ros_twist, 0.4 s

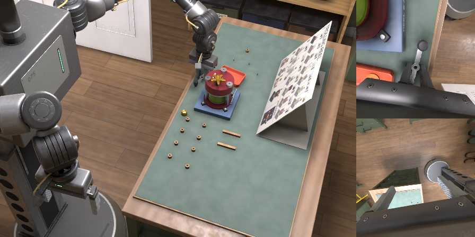R 440 -371 458, 0 0 -100, -99 -10 0, 110. L 446 568 24, 0 0 -100, -99 13 0, 20. Base. Camera 868 -813 1418, -23 61 -76, 93 37 2

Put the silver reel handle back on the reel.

right_twist: {linear: {x: 0.000, y: 0.000, z: 0.000}, angular: {x: 0.00, y: 0.00, z: 0.00}}
right_gripper: {position: 0.110}
left_twist: {linear: {x: -0.001, y: -0.002, z: 0.032}, angular: {x: 0.00, y: 0.00, z: 0.02}}
left_gripper: {position: 0.011}
cmd_vel: {linear: {x: 0.000, y: 0.000}, angular: {z: 0.000}}
